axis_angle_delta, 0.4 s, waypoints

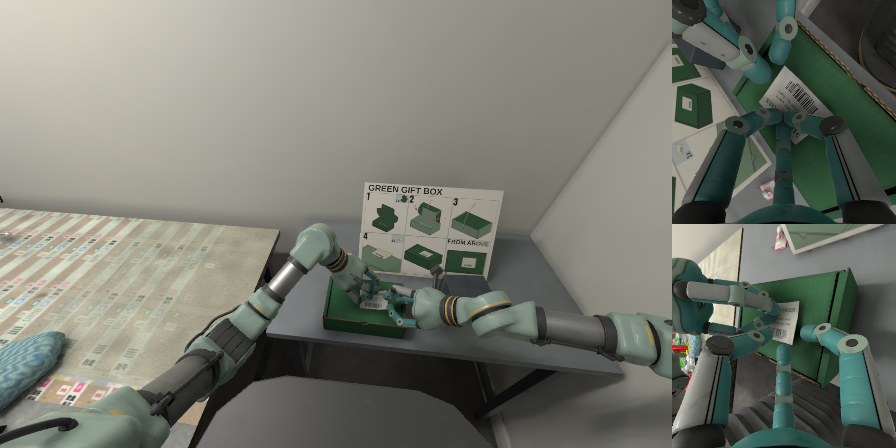R 460 -104 105, 42 64 -65, -33 -56 -76, 25, tips 0 -23 147, 26 15 146, -7 4 146. L 502 -48 85, 3 -58 -81, -94 27 -23, 3, tips 0 9 146, 10 -6 147, -7 -5 146. Base. Head 6 41. Camera 107 7 681, 75 8 -66, 10 -99 0

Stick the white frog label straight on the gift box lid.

right position: -0.8 -0.4 -0.1; rotation: -0.85 0.52 0.03 1.8; gripper: 2.5; thumb: 0.0 0.0 0.0; index: 0.0 0.0 0.0; middle: 0.0 0.0 -0.1
left position: -0.1 0.0 -0.9; rotation: 0.85 0.53 0.02 0.6; gripper: 2.0; thumb: 0.0 1.3 0.5; index: 0.0 0.1 -0.1; middle: -1.2 -0.2 0.4
base: 0.0 0.0 0.0
